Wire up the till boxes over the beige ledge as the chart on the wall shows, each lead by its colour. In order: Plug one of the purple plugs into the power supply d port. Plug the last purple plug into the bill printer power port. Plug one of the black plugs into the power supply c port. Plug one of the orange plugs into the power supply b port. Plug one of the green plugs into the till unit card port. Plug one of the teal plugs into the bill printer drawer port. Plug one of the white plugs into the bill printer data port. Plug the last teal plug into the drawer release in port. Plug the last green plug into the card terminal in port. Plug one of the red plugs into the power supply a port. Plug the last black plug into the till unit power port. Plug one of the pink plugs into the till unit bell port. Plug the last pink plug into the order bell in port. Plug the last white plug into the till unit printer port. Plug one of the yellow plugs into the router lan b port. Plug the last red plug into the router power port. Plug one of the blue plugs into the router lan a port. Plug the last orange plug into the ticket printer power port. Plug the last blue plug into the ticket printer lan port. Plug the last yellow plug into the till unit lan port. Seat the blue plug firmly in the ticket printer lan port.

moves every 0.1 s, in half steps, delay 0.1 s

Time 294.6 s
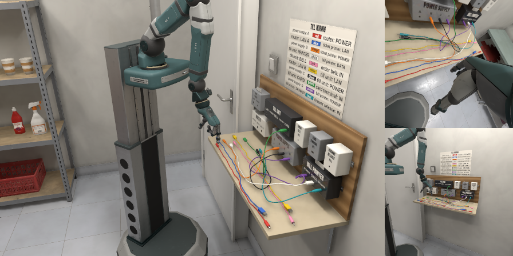C524 R519652575483595526565531431072t515488623i515605624m507544575e512506576

B560500500
B560500500
B557500500
B551500500
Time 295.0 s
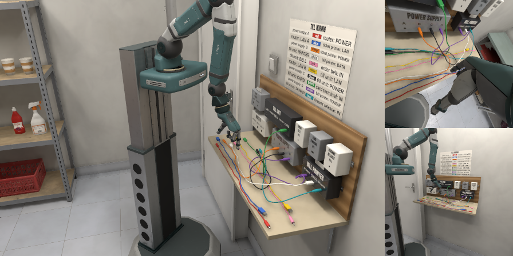C524 R540653561482595526565531431072t515488623i515605624m507544575e532506561

B541500500
B528500500
B514500500
hold
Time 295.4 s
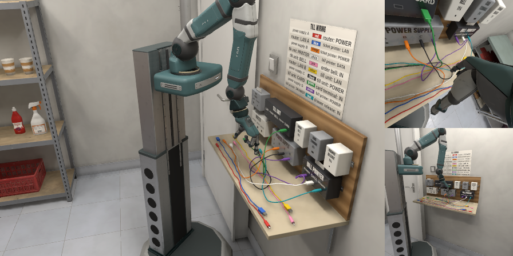C524 R556653550482595527565532431072t515488623i515605624m507544575e547506550

hold
hold
hold
hold
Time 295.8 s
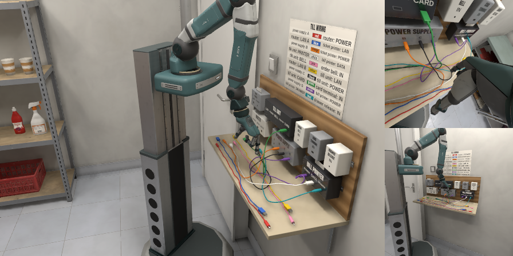C524 R556653550482595526565531431072t515488623i515605624m507544575e548506550

hold
hold
hold
hold
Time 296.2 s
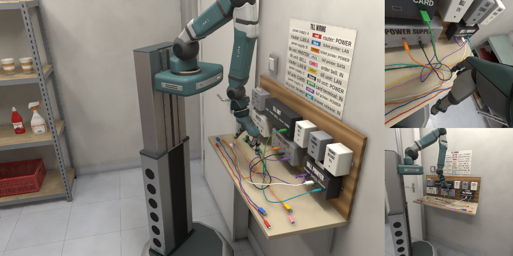C524 R556653550482595526565531431072t515488623i515605624m507544575e548506550

hold
R506508515497492499500t500511502i500490502
R510518528496484495500t500516500i500483498
R513524540493480494500t500516498i500484497
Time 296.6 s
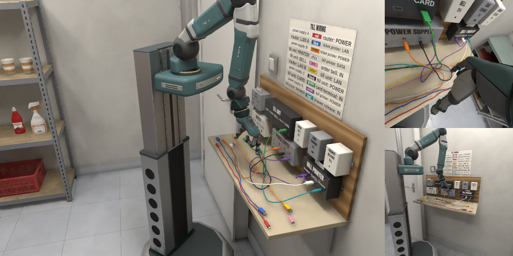C524 R557654551482595525568530433063t515493624i515599625m507544575e551508551

R515524544493480494500t500512492i500487488
R514524546495478493500t500512485i501488485
R512524547495478493500t500510486i501490488
R512526547494478492500t501511490i501490494
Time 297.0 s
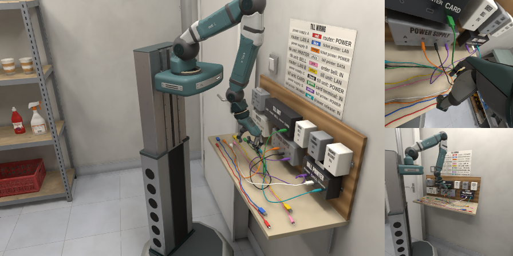C524 R559659559483597518578525442037t516511616i516580614m507544575e557514555

R512526547494478492500t501511496i501491499
R512524547495476493500t502513498i501492499
R511524545495476493500
R511524545495478493500t500502500
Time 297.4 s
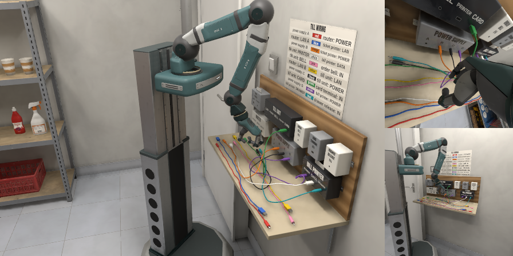C524 R562665569486598510589517457015t517526607i517568608m507544575e568525564

R514524546497478493500t499500498i501492497m500500498
R514524546497478493500t500499500i500497500m499500500
R514524546496478491500t500502500i500499501
R516526545496478491500t501504499i501497500m500499500
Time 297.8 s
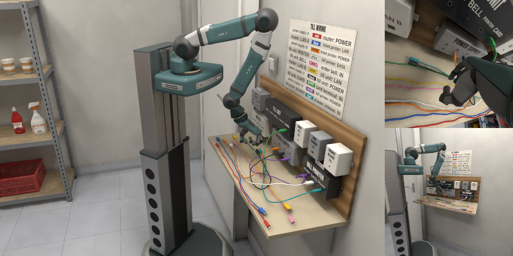C524 R564669578489599505595512470010t517528605i518562606m506544573e573531571

R518528545497476493500t501511495i502489495m500500497
R522528545497476493500t500500501i499501501m501500500
R527530545497478493500t500497502i499505502m500500501
R533532544497480493500m500500502
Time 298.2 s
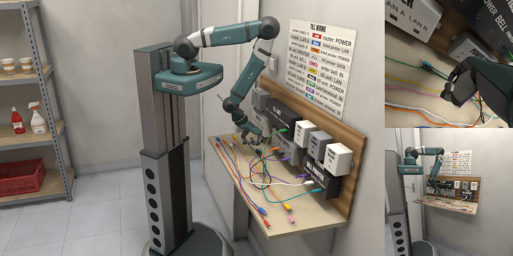C524 R569676588495600500599505489003t518533605i518559606m507543573e578542584

R538532540498482495500
R536528532498486495500
R532522523500490496500
R518512512
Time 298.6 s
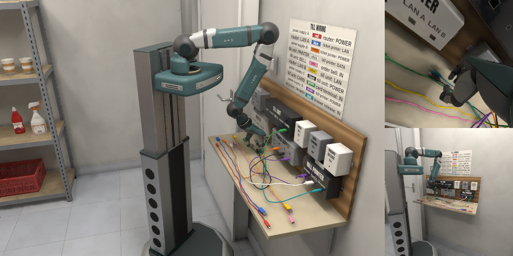C524 R576682595499600498600501500009t518530606i518564608m506543574e579546591

hold
hold
hold
R506504499492488497500t500505500i500495500
R512508497485478496500
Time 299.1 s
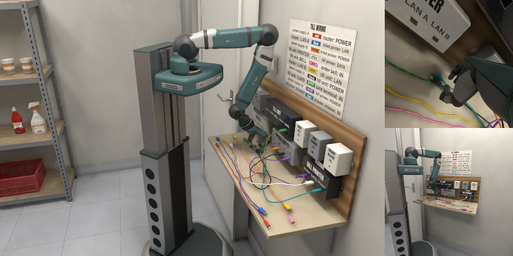C524 R578684596500600498600500502009t518530606i518564608m506543574e579547593

R515508495481476497500i501495500
R515508494481476497500
R513508494481476496500t500501500i500498500
R513510494481476496500t500498500i500499500
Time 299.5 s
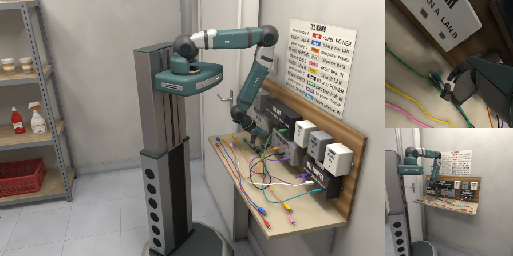C524 R582685595504599486598499519001t518535606i519559608m506543574e580549593

R512512497483480497500t500501498i500496498m500500499
R508516499488486499500t500502500i500499500m500500501
R504516498493492499500t501504498i501496498m500500499
R500514500t500501501i500502501m500500501
